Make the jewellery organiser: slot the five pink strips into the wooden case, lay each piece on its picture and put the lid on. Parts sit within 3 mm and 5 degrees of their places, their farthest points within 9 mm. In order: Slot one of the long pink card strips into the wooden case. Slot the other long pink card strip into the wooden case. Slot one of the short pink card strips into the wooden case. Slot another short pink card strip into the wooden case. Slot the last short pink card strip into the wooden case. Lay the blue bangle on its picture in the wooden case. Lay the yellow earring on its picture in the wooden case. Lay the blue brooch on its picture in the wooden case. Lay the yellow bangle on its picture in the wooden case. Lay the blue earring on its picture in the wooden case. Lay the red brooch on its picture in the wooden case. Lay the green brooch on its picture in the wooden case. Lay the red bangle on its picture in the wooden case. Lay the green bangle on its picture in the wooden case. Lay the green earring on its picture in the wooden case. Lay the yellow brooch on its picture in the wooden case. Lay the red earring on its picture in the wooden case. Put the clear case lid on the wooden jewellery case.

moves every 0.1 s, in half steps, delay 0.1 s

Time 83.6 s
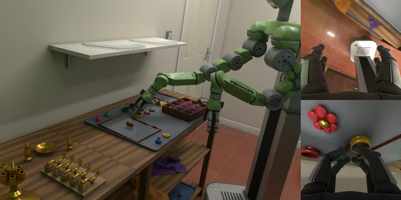C519 R496655645445584498502500400001t518492647i518509647m482508647r482491646e604588668 L598642588500600500505500600126t518574647i518426647m482426647r482574647e673599590

Rt500503499i500495498m500497499r500502499
Rt500509497i500489496m500492496r500508496
Rt500513495i500483492m500486492r500514493
R504486503t500513494i500481491m500485492r500515492
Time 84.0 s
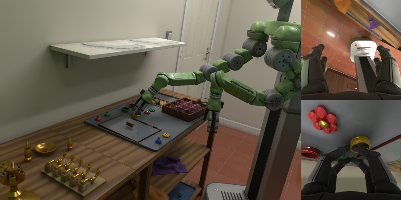C519 R497655645445584498502500400000t518493647i518508647m482506647r482493646e604589668 L598642588500600500505500600126t518574647i518426647m482426647r482574647e673599590

R504466503m500485492
R512442502
R528424503502498498500
R556432503505496497500i500482491
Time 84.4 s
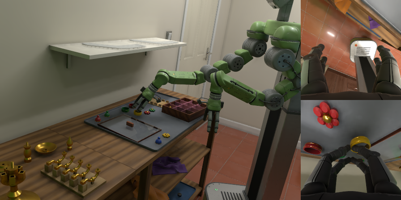C519 R497649646445583498502500400000t518494647i518508647m482505646r482494645e606591668 L598642588500600500505500600126t518574647i518426647m482426647r482574647e673599590

R586458506509494497500
R610486508509494497500
R616496509509494497500
R614498507511494496500
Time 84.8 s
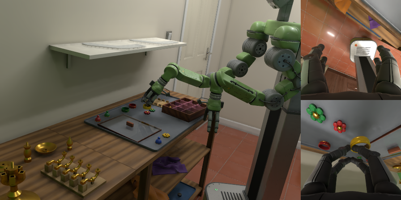C519 R513639646446584500506504400000t518494647i518508647m482505646r482494645e618603670 L598642588500600500505500600126t518574647i518426647m482426647r482574647e673599590

R614498507511494496500
R614498507511492496500
R614498507511492496500
R614498507511494496500
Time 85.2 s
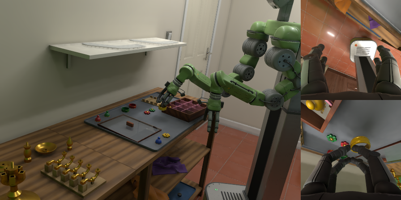C519 R536639648447585503511510401000t518494647i518508647m482505646r482494645e635614673 L598642588500600500505500600126t518574647i518426647m482426647r482574647e672599590

R614498509509494495500
R612498509509494497500
R606498508511494498500
R590500505509494497500
